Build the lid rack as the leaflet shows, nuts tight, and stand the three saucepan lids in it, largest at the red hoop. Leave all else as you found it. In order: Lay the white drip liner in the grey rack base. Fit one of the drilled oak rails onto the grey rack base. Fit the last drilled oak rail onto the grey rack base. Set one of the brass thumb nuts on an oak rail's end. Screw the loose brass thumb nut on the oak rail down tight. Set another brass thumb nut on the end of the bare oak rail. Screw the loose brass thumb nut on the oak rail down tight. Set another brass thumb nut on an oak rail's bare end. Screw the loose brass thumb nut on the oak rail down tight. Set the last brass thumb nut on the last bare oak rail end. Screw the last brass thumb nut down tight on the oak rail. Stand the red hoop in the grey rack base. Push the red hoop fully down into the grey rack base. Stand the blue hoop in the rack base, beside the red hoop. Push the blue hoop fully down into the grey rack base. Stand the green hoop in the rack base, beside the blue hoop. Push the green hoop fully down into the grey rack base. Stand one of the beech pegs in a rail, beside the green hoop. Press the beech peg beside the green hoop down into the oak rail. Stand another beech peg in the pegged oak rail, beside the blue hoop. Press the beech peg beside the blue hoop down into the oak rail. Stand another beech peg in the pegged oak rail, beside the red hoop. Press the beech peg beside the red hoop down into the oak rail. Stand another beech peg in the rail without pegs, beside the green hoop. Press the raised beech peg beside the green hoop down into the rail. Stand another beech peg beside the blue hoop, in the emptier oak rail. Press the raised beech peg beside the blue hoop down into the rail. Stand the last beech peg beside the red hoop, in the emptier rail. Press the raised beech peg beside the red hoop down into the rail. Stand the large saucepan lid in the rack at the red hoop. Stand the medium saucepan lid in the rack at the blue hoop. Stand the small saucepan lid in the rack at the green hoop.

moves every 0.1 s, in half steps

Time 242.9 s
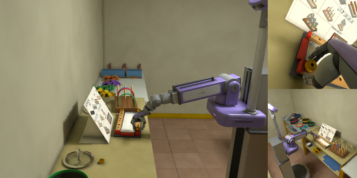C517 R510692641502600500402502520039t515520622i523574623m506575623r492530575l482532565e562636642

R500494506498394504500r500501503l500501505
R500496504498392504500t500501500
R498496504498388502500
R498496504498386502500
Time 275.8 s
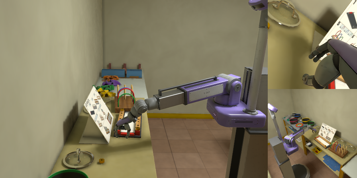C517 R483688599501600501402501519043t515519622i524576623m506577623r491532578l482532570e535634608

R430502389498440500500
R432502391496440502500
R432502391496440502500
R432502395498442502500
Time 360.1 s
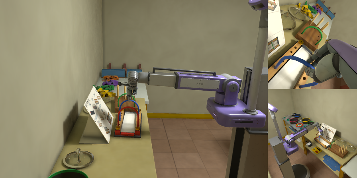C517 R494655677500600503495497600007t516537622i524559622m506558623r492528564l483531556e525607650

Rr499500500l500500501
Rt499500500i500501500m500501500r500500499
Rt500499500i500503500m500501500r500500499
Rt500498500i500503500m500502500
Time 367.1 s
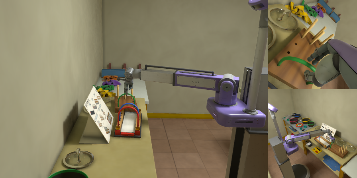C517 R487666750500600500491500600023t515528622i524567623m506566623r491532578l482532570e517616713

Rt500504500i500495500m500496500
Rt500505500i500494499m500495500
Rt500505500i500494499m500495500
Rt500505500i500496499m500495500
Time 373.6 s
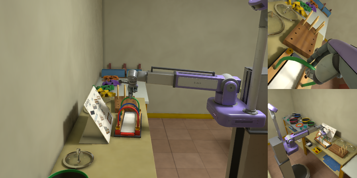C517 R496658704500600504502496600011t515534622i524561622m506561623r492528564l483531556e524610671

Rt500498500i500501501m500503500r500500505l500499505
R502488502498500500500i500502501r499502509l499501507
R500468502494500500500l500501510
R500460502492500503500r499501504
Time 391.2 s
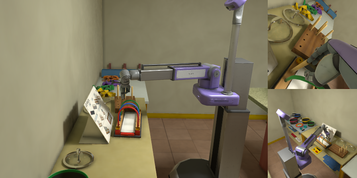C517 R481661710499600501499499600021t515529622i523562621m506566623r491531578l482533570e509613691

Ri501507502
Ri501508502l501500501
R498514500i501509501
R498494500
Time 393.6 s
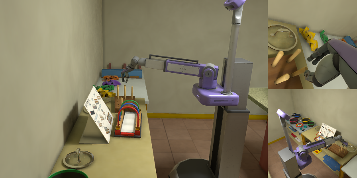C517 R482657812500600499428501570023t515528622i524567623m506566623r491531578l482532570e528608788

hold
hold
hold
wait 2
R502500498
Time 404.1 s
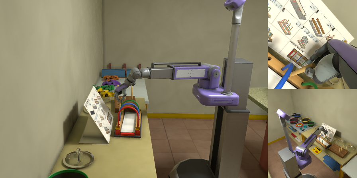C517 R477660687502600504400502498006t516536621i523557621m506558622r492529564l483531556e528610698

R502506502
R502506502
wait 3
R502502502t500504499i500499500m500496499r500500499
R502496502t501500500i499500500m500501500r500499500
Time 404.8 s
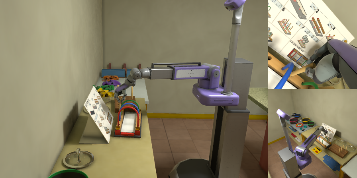C517 R477661687501600504400502498006t515536621i523557621m506558622r493529564l483531556e528611698

R502472504496500502500t500499500i500501500r499500500
R504446506490500503500r500501500
R515442509t500500499i500501500m500500499r500501500
R523462513t500498500i500503500m500502500r500500501l500500502
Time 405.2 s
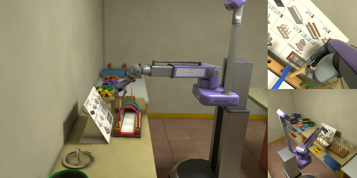C517 R478653687500600500400500498009t516535621i523558621m506559622r493529565l483531556e529605701

R525486517t499494500i500508501m500507500r499500503l500499505
R523502517i501508501r499499506l499501507
R515510511r499501509l499501510
R508514506i500502501
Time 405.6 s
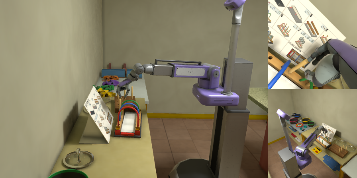C517 R482652690500600500400500498022t515530621i524566622m506566622r492529571l482531563e533604703

R502520502m500501501r500502505l500501504
R502524502l500501502
R500524502r500501502l500501502
R500530504500500500500l500501503
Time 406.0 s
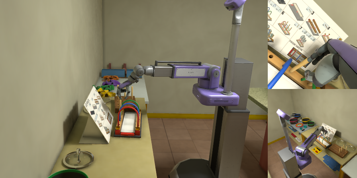C517 R482656690500600500400500498022t515529621i523565623m506567623r492531576l482532568e534607703

R500536502
R502540502
R500540502
R500538504i501502500
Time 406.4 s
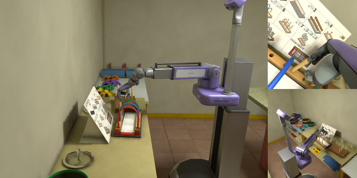C517 R482661690499600500400499498022t515529621i523565623m506567623r492531578l482533570e534612703

Ri501503500
R502524502
hold
Ri501504501
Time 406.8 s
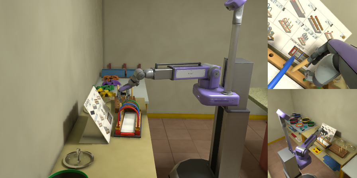C517 R482661690498600499400498498022t515529621i524565622m506567623r492531578l482533570e534613703

hold
R500512502i501505501
R500494502
R499472512
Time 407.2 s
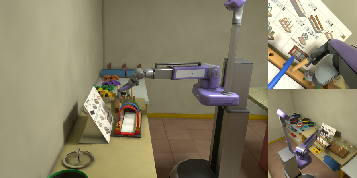C517 R482661690499600500400499498024t515529621i524569623m506567623r492531578l482533570e534612703

R498450530i500502500
R498450564i499498500
R498472600
R497492626
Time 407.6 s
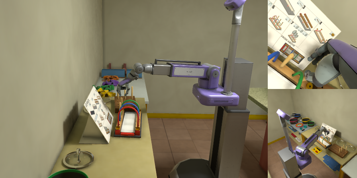C517 R482653704500600500400500498023t515529621i524568623m506567623r492531578l482533570e534605712

R498502634i500499500
R496502634
R496502636
R496502636
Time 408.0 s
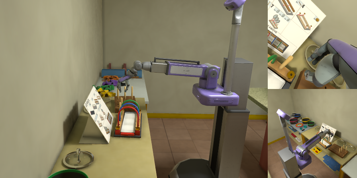C517 R481654731500600500400500498023t515529621i524567623m506567623r492531578l482533570e533606735

R496502636500498500500
R496500636
R496500636
R498502632
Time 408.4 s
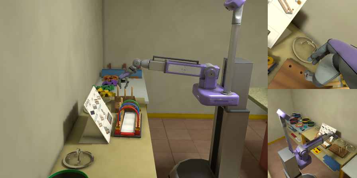C517 R480655758500600499400500497023t515529621i524567623m506567623r492531578l482533570e532606757

R498502630
R497500616
R497500590
R499500556
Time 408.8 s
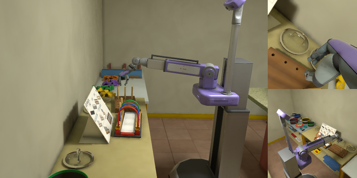C517 R479655778500600499400500497023t515529621i524567623m506567623r492531578l482533570e531607776

R502500526
hold
hold
hold
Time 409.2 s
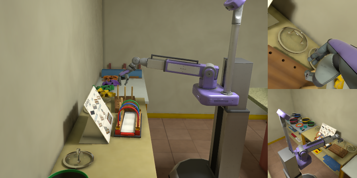C517 R479655780500600500400500497023t515529621i524567623m506567623r492531578l482533570e531607779

hold
hold
R502498498
hold
R502498498
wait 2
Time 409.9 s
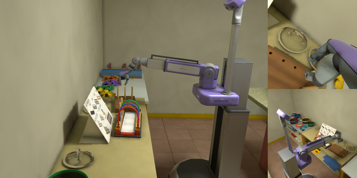C517 R479655780500600500400500497023t515529621i524567623m506567623r492531578l482533570e531607778

hold
B502496500
B506485499
B512470498
B517457498
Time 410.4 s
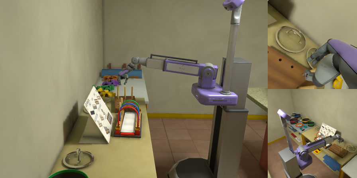C517 R477655785500600500400500498023t515529621i524567623m506567623r492531578l482533570e528607785

B521451498
B521450498
B518456498
B513468498
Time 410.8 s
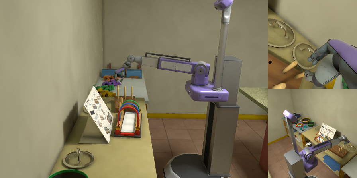C517 R468656807501600500400501498023t515529621i524567623m506567623r492531578l482533570e520607805

B506485499
hold
hold
hold
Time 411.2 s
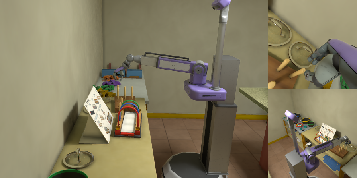C517 R467655810500600500400500498023t515529621i524567623m506567623r492531578l482533570e518607809

hold
hold
hold
hold
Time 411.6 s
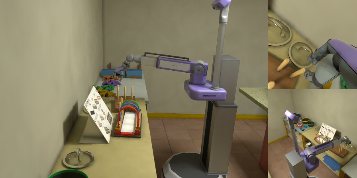C517 R466655811500600500400500498023t515529621i524567623m506567623r492531578l482533570e518607809

R502518502
R502536502
R502550504
R502552502
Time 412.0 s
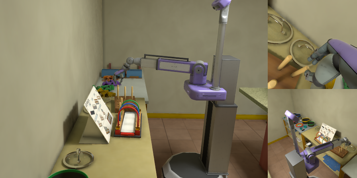C517 R466663811500600500400500498023t515529621i524567623m506567623r492531578l482533570e518612809

R502544502
R502534500
R502518500
R502506500500500502500
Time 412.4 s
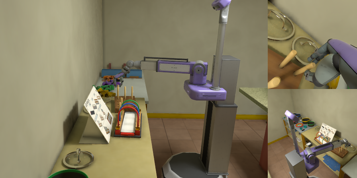C517 R466669811500600500400500498023t515529621i524567623m506567623r492531578l482533570e518618809

hold
hold
Ri500495500m500497500
Rt500504501i500492499m500494500
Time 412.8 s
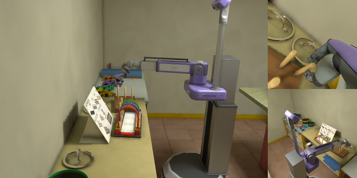C517 R466669811500600500400500498021t515529621i524565623m506565623r492531578l482533570e519618809

Rm500494500
Rt500504500i500495499m500494499
Rt500505500
Rt500503499
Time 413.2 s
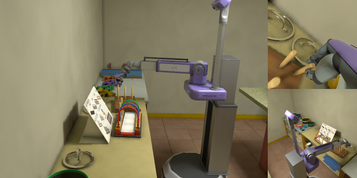C517 R466669811500600500400500498010t515534622i524558622m506559623r492531578l482533570e519618809

Rt501509497i499496499m500496498r500500497l501499499
Rt502515494i499493498m500492497r500499496l501499496
R502494502t502516493i498492497m499491496r500499496l502499496
R502476502i498492497m499491496r500499496l502500496
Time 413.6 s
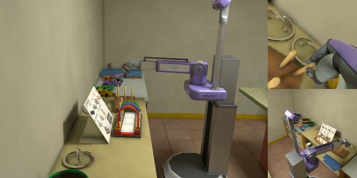C517 R467668811500600500400500498006t515537621i523557622m506558622r492530574l483531566e519618809

R502452500t501515494m499491496r500499496l502500496
R502434500i499492498r500499496l501499496
R502422498r500499496l501499496
R503404492r500499496l500499496
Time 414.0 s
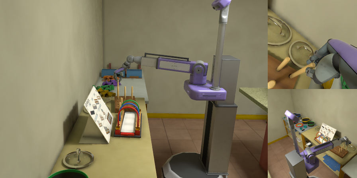C517 R467655811500600500400500498005t515536621i524556621m506558622r492529570l484531561e519609809

R505384484r500499496
R505372480t501513495i499495498m500493497r500499496l500500498
R504370474t501511496i499496499m500494498r500500496l500501498
R509386453t501509497i499497499m500495498
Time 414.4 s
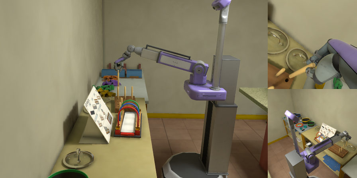C517 R467630806500600500400500498006t515536621i524556621m506558623r492528566l483531557e519589806

R513408425t501508497i499498499m500495498r500500497
R519444396t500506498m500496498r500500497
R522476378i499498499m500495498
R523492368r500501498l501500501
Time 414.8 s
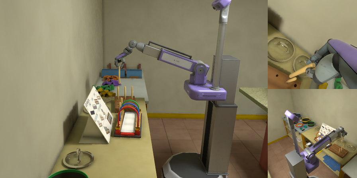C517 R471621785500600500400500498007t515536621i523556622m506558622r492528564l483531557e522578790

R521496366t501507498
R521496366t501508497m500494498
R523496366t501509497i500497499
R523494366
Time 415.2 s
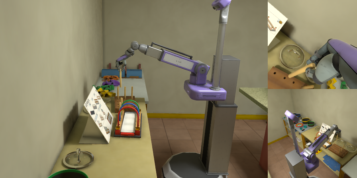C517 R475620758500600500400500498006t515536621i524556622m506558623r493529564l483531557e526578767

R523494368
R523494368
R523494368t500511496i499495499m499492496
R521494368t501515494i498493498m499490495
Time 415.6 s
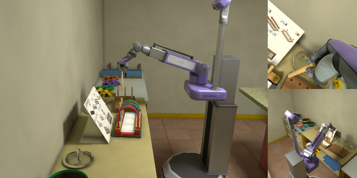C517 R479619731500600500400500498006t515536621i524556621m506558623r493529564l483531557e529577745

R521494368
R523494368t501514495m500492496
R523494368t501511496i499496499m500493497
R521494370t500510497i500497499m500494498
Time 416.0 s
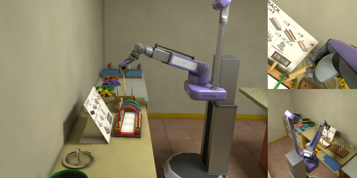C517 R483618704499600501400499498006t515536621i523555621m506557622r493529564l483531557e532576723

R521494370t500508497i500498499
R523494370t500507498m500495498
R523500372t500505499i499499500r499500499
R520522382t500504499i499500500m500496498r499500501l500500503
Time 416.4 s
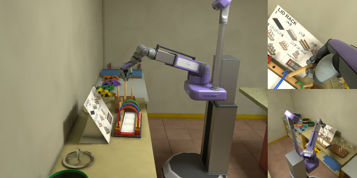C517 R487618678500600501400500498007t514535622i524556621m506558623r492529564l483531557e534575700

R517550399t500503499i500501500m500497499r499501503l500500505
R513588429r500501504l500500506
R509614459r500501504l501500506
R506624477r500500503
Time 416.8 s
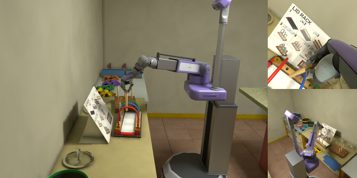C517 R489637665500600500400500498008t514535622i524557622m506558623r492530570l483531563e536589686

R505612484
R503590490l500500502
R502564496
R502532500t500504499i500499500
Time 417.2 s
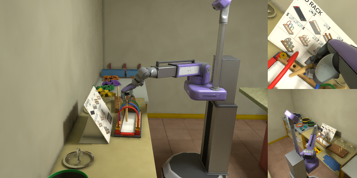C517 R490653662500600500400500498008t515535622i524557622m506558623r492530572l483531564e536605684

R502510502
hold
hold
Rt500503499
Rm500497499
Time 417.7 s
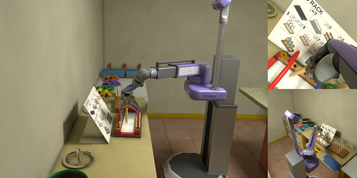C517 R490655662500600500400500498008t515535622i524557622m506558623r492530572l482531564e536606684

Rr500500501l501501502
R500496504t500502499i499500500m500498499
Rl500501502
Rr499500501l500500502
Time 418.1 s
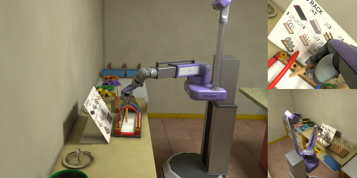C517 R489655662500600500400500498008t515534622i523557622m506558623r492530573l482531566e536606684

Rt501505499i500499500m500497499r499500499l500500501
Rt501508498i500497499m500495498r500500497l501500499
Rt501509497r500499496l501500497
hold
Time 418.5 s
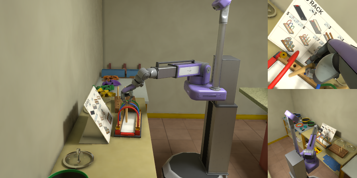C517 R489655662500600500400500498007t515535622i524557622m506558623r492529572l483531564e536606684

Rt501508498
Rt501507498
hold
hold
Rt500507498
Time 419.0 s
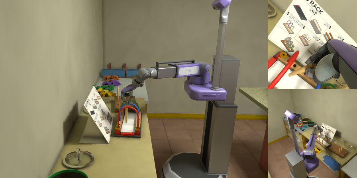C517 R489655662500600500400500498007t516536622i524557622m506558623r492529571l483531563e536606684

hold
hold
hold
hold
R484502501502500500500
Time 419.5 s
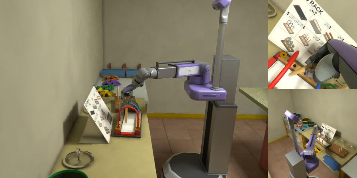C517 R489655662500600500400500498007t515535622i524557622m506558623r492529571l483531563e536606684

R468504498504500498500
R454508497
R452508497504502500500
R454508497504500500500
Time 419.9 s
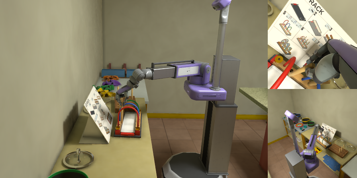C517 R480657662501600503400501499007t515535622i524557622m506558623r492529571l483531563e528607681

R462506497504500500500
R478502500
hold
hold
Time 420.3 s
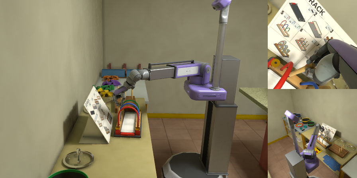C517 R476658661501600504400501499007t515535622i524557622m506558623r492529571l483531563e523608680

hold
R502502500
R504506498
R504506498
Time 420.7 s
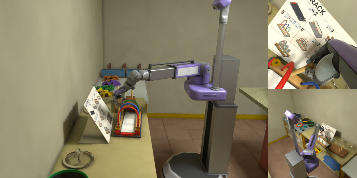C517 R476658661501600504400501499007t515535622i524557622m506558623r492529571l483531563e523609679

R502502500
R500502504
R500502504
R500504504
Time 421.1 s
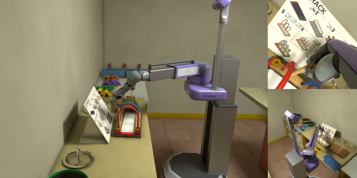C517 R476660661501600504400501499007t515535622i524557622m506558623r492529571l483531563e523610679

R500504502
R500506502
R502508502
hold
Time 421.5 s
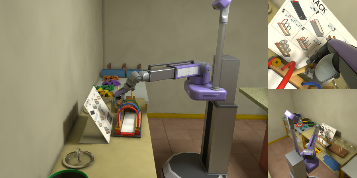C517 R476661661501600504400501499006t515536622i524556621m506557623r492529571l483531563e523611679

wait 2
Rt500503499i500499500m500498499
R502496504t499500500i499500500m500501500r501500500
R502470504496500500500t500499500i500501500r501500500
R504444504492500503500t500499500r499500500
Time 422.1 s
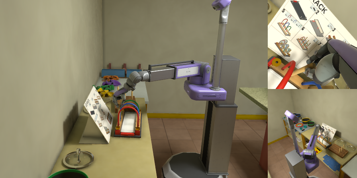C517 R476660661501600504400501499008t515535622i524557622m506559623r492529571l483531563e523610680

R513442509492500503500t500499500i500501500m500501500r499500500
R523464514t500498500i500503500m500502500r499500501l500500501
R527486514t500494500i500509501m500507500r500501503l500500504
R525500512i500509501m500507500
